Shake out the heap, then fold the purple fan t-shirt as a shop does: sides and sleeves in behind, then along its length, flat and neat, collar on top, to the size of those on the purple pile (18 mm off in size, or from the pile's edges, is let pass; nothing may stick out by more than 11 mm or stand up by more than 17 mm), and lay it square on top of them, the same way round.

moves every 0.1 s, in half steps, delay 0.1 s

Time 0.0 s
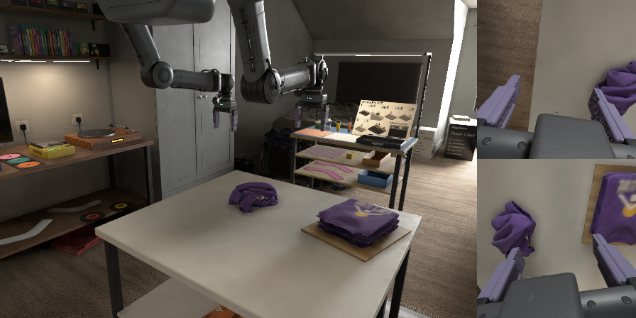C517 R569564565500600500580500439094e515519492 L485581637500600500580500439094e424516571

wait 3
Le493498511
hold
Le496496517
hold
Le498492520
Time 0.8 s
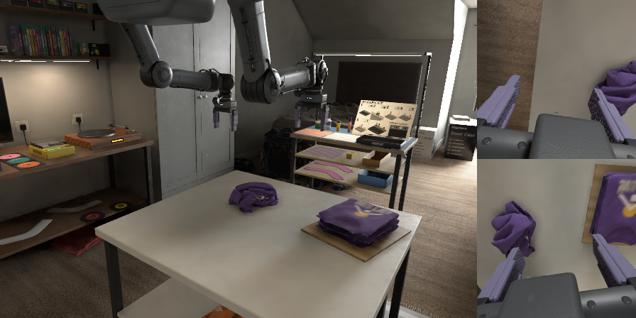C517 R569564564500600500580500439094e515519492 L485581637500600500580500439094e423516573

Le501490526
Le501490528
Le501488528
Le501486530
Le501484530
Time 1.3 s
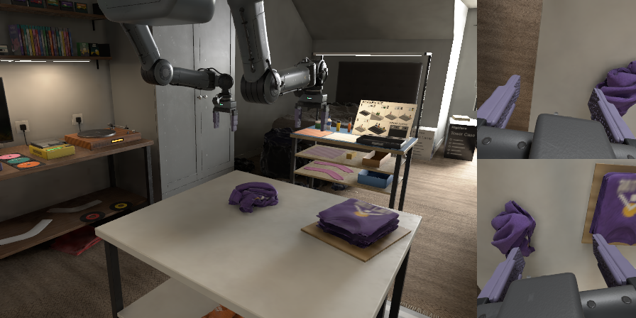C517 R569564564500600500580500439094e515519492 L485581637500600500580500440094e422513580

L502502486498502500500
L508506467496504502500
L514512450496506502500
L516514444496506502500e506508479
L515516436496506504500
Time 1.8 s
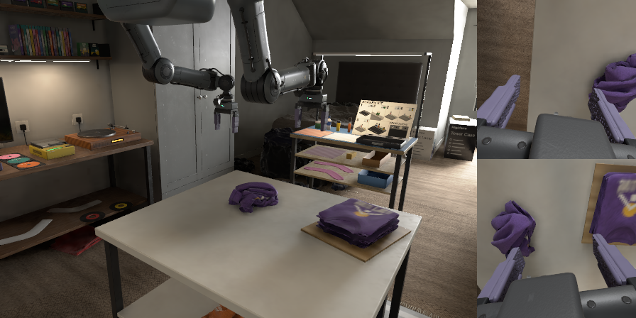C517 R569564564500600500580500439094e515519492 L487582630499600499578500437094e423513580

L518514429494508505500
L519516423494510505500
L521518419495510507500
L521520417495508507500
L522518415494508505500
